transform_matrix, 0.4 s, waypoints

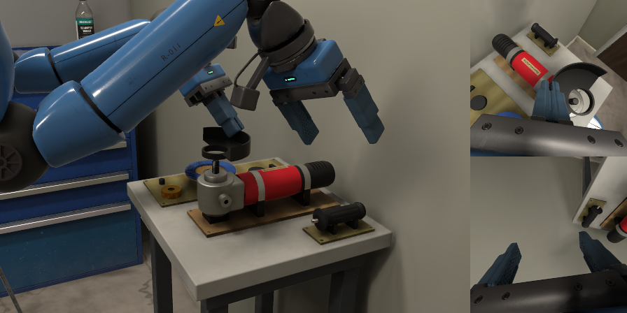R 553 -288 247, 57 -9 -82, -27 92 -28, 94. L 544 7 164, 36 -54 -76, -83 -56 0, 3. Base. Camera 157 -781 449, 41 83 -36, 90 -44 2
right matrix: -0.779 -0.270 0.567 0.553 -0.381 0.921 -0.085 -0.288 -0.499 -0.282 -0.819 0.247; gripper: 0.094
left matrix: 0.425 -0.829 0.364 0.544 -0.631 -0.560 -0.537 0.007 0.649 -0.001 -0.761 0.164; gripper: 0.003
base: 0.000 0.000 0.000

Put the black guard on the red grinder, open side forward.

right matrix: -0.779 -0.270 0.567 0.553 -0.381 0.921 -0.085 -0.288 -0.499 -0.282 -0.820 0.247
left matrix: 0.420 -0.831 0.365 0.543 -0.632 -0.556 -0.539 0.007 0.651 -0.005 -0.759 0.160; gripper: 0.000
